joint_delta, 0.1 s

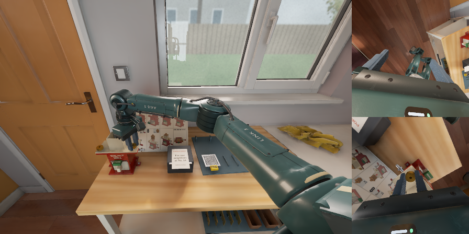R joints 93 6 -88 64 -89 94 -166, 540 -2 152, 2 -1 -100, -69 72 -2, 24. L joints 22 131 0 92 132 -110 32, 268 469 427, 0 0 -100, 50 -87 0, 110. Torso joints 346. Base. Head -21 29. Camera 114 -33 501, 82 -32 -48, -36 -93 0

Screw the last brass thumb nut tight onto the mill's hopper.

R496500498501498497501491 L501500500501500500500500 B500500500
